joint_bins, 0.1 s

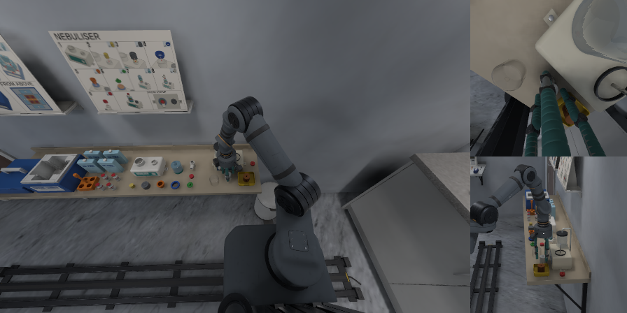R joints 10 -47 53 106 -7 25 -56, 506 195 37, 0 0 -100, 100 -3 0, 54. Torso joints 814. Camera 15 167 841, 61 -2 -79, -3 -100 0

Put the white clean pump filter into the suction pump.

128 128 128 128 128 128 128 68 128
